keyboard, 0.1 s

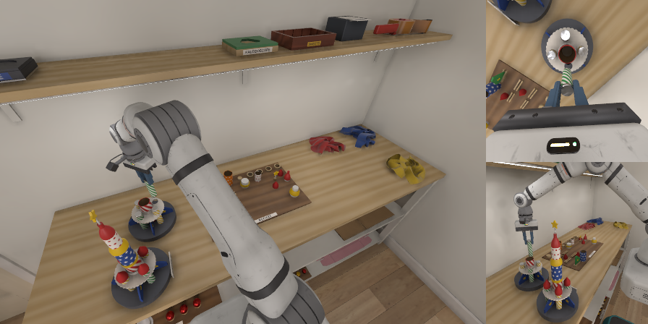R -376 584 556, 0 100 0, -93 0 38, 23. Camera 1586, 0 66 75, 100 0 0

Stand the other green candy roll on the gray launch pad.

> f5 s1 x5
